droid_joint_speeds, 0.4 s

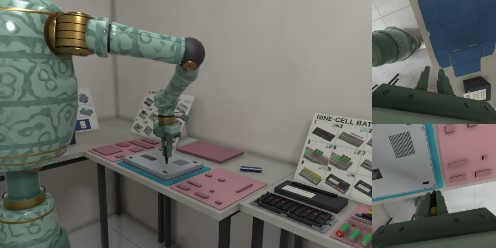R joints 83 56 -120 103 89 -63 -90, 391 -318 119, 3 0 -100, -32 -95 -1, 12. L joints 42 90 -71 131 90 -79 18, 265 387 199, 1 0 -100, 76 64 1, 22. Torso joints 467. Base. Camera -633 -884 506, 88 42 -22, 43 -90 1

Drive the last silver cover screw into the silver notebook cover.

[0.01, -0.01, -0.01, 0.01, 0.00, -0.04, 2.27, 1.00, 0.00, 0.00, 0.00, 0.00, 0.01, 0.00, 0.00, 0.80, -0.001, 0.000, 0.000, 0.000]
